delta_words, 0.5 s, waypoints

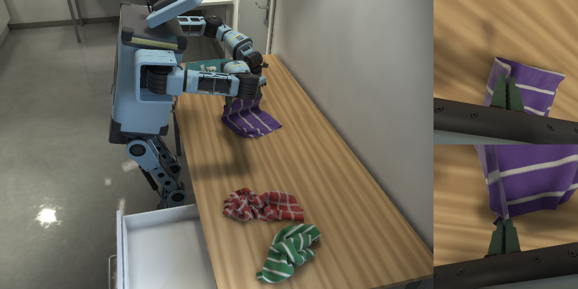R 63 1010 1528, 1 100 1, 54 0 -84, 3. L 222 1004 1623, 19 98 5, 53 -6 -84, 3. Base. Camera 1893, 0 64 77, 100 0 0

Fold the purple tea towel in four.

R right 30 down 15 near 49 tipaway 0 close 3 L right 36 down 14 near 50 tipaway 2 tipright 6 close 1 B500500500
